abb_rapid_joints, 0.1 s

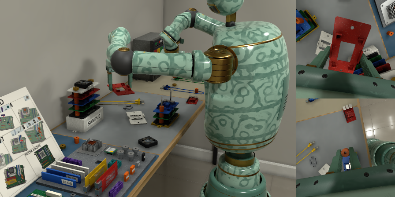R joints 114 32 -101 127 147 -130 50, 362 -180 202, 0 -39 -92, -100 0 0, 19. L joints 100 24 -86 90 130 -117 61, 516 90 197, 0 0 -100, 71 71 0, 75. Torso joints 292. Base. Camera -168 1463 698, 35 -87 -34, -93 -38 1
T_ROB_R: MoveAbsJ [114.3,32.5,-101.0,127.3,146.7,-129.8,49.8], vmax, fine, tool0;
T_ROB_R: g_MoveTo 19.1;
T_ROB_L: MoveAbsJ [100.5,23.8,-85.6,90.3,130.1,-116.6,60.8], vmax, fine, tool0;
T_ROB_L: g_MoveTo 75.4;
Set_torso [292.2];
Set_base [0.0,0.0,0.0];

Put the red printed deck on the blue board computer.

T_ROB_R: MoveAbsJ [114.2,32.6,-101.0,127.3,146.7,-129.8,49.7], vmax, fine, tool0;
T_ROB_R: g_MoveTo 14.0;
T_ROB_L: MoveAbsJ [100.5,23.7,-85.6,90.2,130.1,-116.6,60.7], vmax, fine, tool0;
T_ROB_L: g_MoveTo 69.5;
Set_base [-2.7,27.7,0.1];
